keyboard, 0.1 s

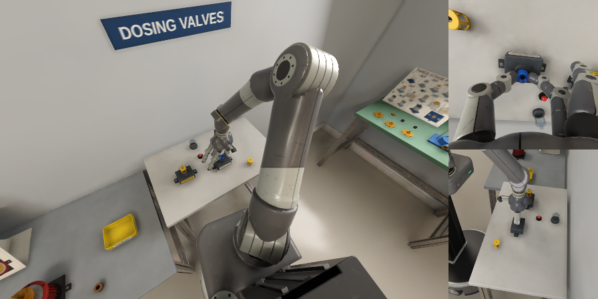R -13 736 533, -2 100 -2, -82 -3 -57, 19, tips 0 -23 175, 30 100 175, 0 19 178, -30 100 175. Camera 816, 0 79 62, 100 0 0

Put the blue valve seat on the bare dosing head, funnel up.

> a1 f1 s1 x14 thumb 0 -4 1 middle 0 7 3
